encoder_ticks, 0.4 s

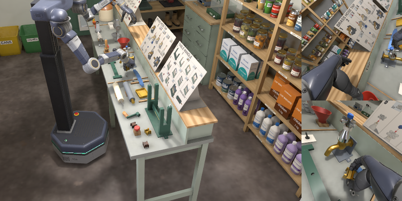R joints 13 40 -78 68 52 -43 1, 453 105 48, -18 15 -97, 64 77 -1, 25, tips 15 28 124, 23 67 125, 6 68 125, -10 41 57, -21 40 52. L joints 87 59 -56 98 72 -88 -19, 432 438 318, 0 0 -100, -97 26 0, 96, tips 15 12 123, 21 -106 124, 4 -106 125, -13 -107 122, -28 -104 102. Torso joints 696. Base. Camera 721 -1876 1243, -3 79 -61, 100 5 2
2195,2501,1162,2817,2642,1560,2064,25,15,28,124,23,67,125,6,68,125,-10,41,57,-21,40,52,3036,2722,1414,3164,2869,1041,1828,96,15,12,123,21,-106,124,4,-106,125,-13,-107,122,-28,-104,102,696,0,0,2048

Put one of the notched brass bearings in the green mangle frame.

2322,2516,1182,3027,2443,1365,2345,10,16,40,121,23,60,124,6,62,123,-10,42,56,-22,42,51,3035,2724,1415,3163,2870,1041,1828,96,15,12,123,21,-106,124,4,-106,125,-13,-107,122,-28,-104,102,695,0,0,2048
